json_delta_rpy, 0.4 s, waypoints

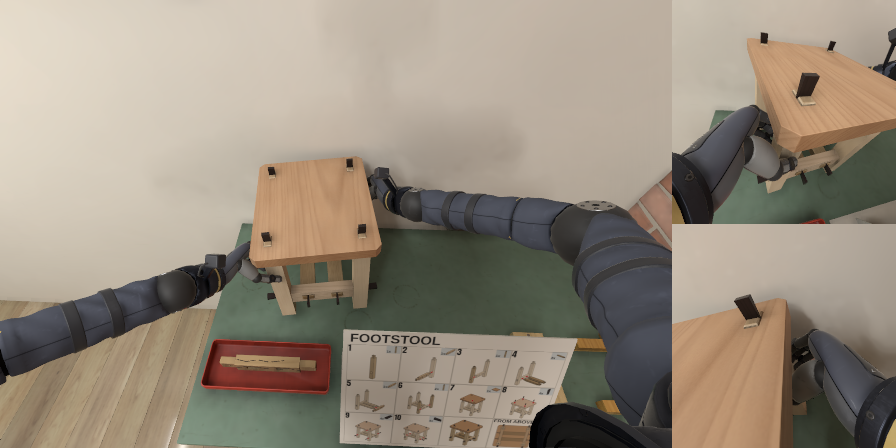R 702 -174 215, 29 70 -66, 92 -39 -1, 32, tips 15 24 124, 19 69 125, 4 73 125, -12 70 121, -28 68 109. L 518 41 219, -10 -75 -66, -99 12 0, 30, tips 15 -23 124, 22 -69 125, 4 -68 126, -13 -68 121, -27 -65 109. Base. Head -11 51. Camera 130 -16 835, 62 -13 -78, -20 -98 0

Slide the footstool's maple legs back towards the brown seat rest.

{"right": {"position": {"x": -2.3, "y": -0.3, "z": 5.1}, "rotation": {"roll": 0.2, "pitch": -0.1, "yaw": -0.6}, "grip": 0.17, "thumb": {"thumb_x": 12.4, "thumb_y": 33.2, "thumb_z": -13.1}, "index": {"index_x": -0.1, "index_y": -20.2, "index_z": -6.9}, "middle": {"middle_x": 0.6, "middle_y": -9.7, "middle_z": -3.1}, "ring": {"ring_x": 1.0, "ring_y": -5.3, "ring_z": -1.1}, "little": {"little_x": 0.1, "little_y": -0.2, "little_z": 0.0}}, "left": {"position": {"x": -2.5, "y": 0.8, "z": 4.4}, "rotation": {"roll": 0.0, "pitch": -0.1, "yaw": 0.0}, "grip": 0.16, "thumb": {"thumb_x": 6.3, "thumb_y": -35.0, "thumb_z": -13.2}, "index": {"index_x": -1.2, "index_y": 18.7, "index_z": -6.0}, "middle": {"middle_x": 0.5, "middle_y": 10.5, "middle_z": -3.6}, "ring": {"ring_x": 0.9, "ring_y": 4.8, "ring_z": -1.1}, "little": {"little_x": 0.0, "little_y": -0.3, "little_z": 0.0}}, "base": {"forward": 0.0, "left": 0.0, "turn_left": -0.6}, "head": {"pan": 0.1, "tilt": 0.0}}
